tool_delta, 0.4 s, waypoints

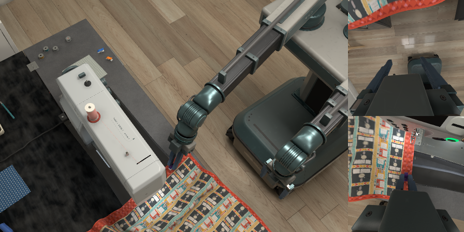R -26 1169 461, -26 93 -27, -71 1 70, 10. L 300 1186 393, 0 100 0, -58 0 82, 80. Camera 1190, -2 88 48, 100 2 0

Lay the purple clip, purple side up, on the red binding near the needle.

R500500500500500500514 L500501500
